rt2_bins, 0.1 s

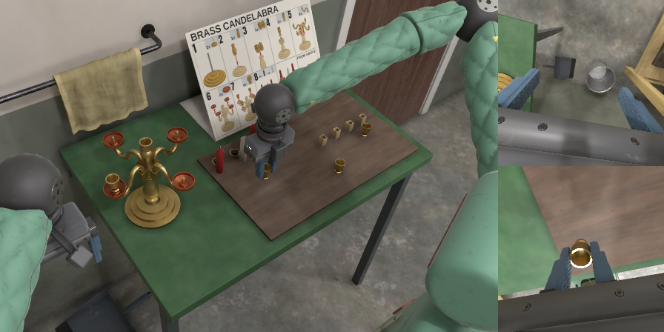R 605 -58 111, -1 0 -100, -4 -100 0, 26. L 499 471 299, 0 0 -100, 0 100 0, 110. Base. Camera 21 532 1019, 50 -46 -74, -62 -78 7

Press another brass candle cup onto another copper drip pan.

0 139 141 138 128 128 128 219 128 128 128 128 128 128 0 128 128 128
